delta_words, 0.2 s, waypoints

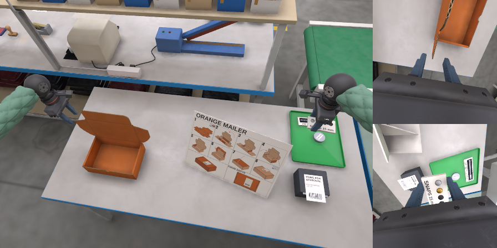R 448 821 500, 1 100 1, 23 -1 97, 55. L -575 883 604, 21 97 -6, -18 -2 -98, 41. Base. Camera 1125, -5 85 53, 100 6 0

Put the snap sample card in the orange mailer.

R left 33 up 25 near 1 tipaway 0 close 7 L right 0 B500500500
